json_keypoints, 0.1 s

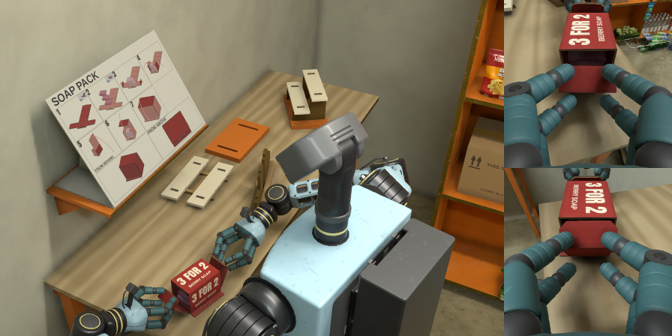R 413 -90 863, 8 94 -34, 100 -9 0, 26, tips 19 -21 132, 19 21 131, -19 21 131, -19 -21 131. L 429 114 864, -7 -94 -35, -100 8 0, 26, tips 18 21 131, 19 -21 131, -19 -20 131, -19 21 131. Base. Camera -372 733 2021, 51 -61 -60, -77 -64 -1
{"right": {"points": [403.7, -202.5, 904.6, 390.6, -88.3, 863.2, 436.3, -92.2, 863.2], "thumb": [18.7, -21.3, 131.6], "index": [18.6, 20.8, 131.1], "middle": [-18.6, 20.9, 131.0], "ring": [-18.6, -21.1, 131.2]}, "left": {"points": [438.0, 226.7, 905.1, 406.3, 116.3, 863.5, 452.1, 112.7, 863.5], "thumb": [18.5, 21.2, 131.3], "index": [18.6, -21.0, 130.9], "middle": [-18.6, -20.5, 130.8], "ring": [-18.6, 20.8, 130.8]}, "base": [0.0, 0.0, 0.000]}

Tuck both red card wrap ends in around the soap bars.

{"right": {"points": [405.0, -189.3, 901.0, 391.7, -75.0, 859.7, 437.9, -79.0, 859.7], "thumb": [18.7, -21.4, 130.6], "index": [18.6, 20.3, 131.2], "middle": [-18.6, 21.0, 131.7], "ring": [-18.6, -21.1, 131.3]}, "left": {"points": [436.8, 213.2, 901.4, 405.4, 102.7, 860.1, 450.9, 99.2, 860.0], "thumb": [18.5, 21.4, 130.8], "index": [18.6, -21.1, 130.8], "middle": [-18.6, -20.9, 130.8], "ring": [-18.6, 20.7, 130.7]}, "base": [0.0, 0.2, 0.000]}
